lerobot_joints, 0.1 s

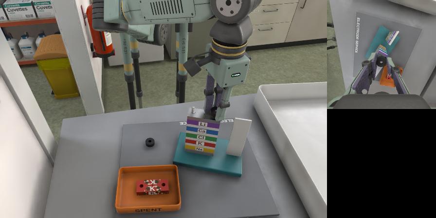R joints 22 119 -83 72 -63 105 128, 750 179 187, 0 0 -100, 96 29 0, 25. Torso joints 587. Base. Camera 1163 66 559, -74 -2 -67, -1 100 -2
{"j1.pos": 22.1, "j2.pos": 119.4, "j3.pos": -82.9, "j4.pos": 71.9, "j5.pos": -63.4, "j6.pos": 105.0, "j7.pos": 128.0, "grip.pos": 21, "t1.pos": 586.9, "forward.pos": 0.0, "left.pos": 0.0, "turn_left.pos": 0.0}

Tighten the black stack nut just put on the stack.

{"j1.pos": 22.4, "j2.pos": 121.3, "j3.pos": -85.5, "j4.pos": 71.9, "j5.pos": -60.9, "j6.pos": 103.1, "j7.pos": 156.6, "grip.pos": 12, "t1.pos": 587.8, "forward.pos": 0.0, "left.pos": 0.1, "turn_left.pos": 0.0}
